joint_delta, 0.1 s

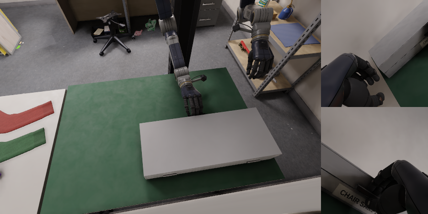R joints -80 14 80 65 -6 28 -9, 591 -85 48, 85 3 -53, 53 2 85, 11, tips 15 32 125, 21 58 125, 4 58 124, -12 67 120, -28 57 109. L joints 101 22 -112 119 12 -53 11, 467 171 133, 34 -6 -94, -92 19 -34, 23, tips 15 -28 124, 21 -66 125, 4 -66 125, -12 -66 122, -28 -68 109. Torso joints 597. Base. Camera 902 -284 638, -53 6 -84, 13 99 -1

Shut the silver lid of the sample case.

R454493536517523485490520t499489500i500515501m500515502r499511502l499514502 L500500500500500500500499t500500500i500499500m500500500r500500500l499501501 B500500500
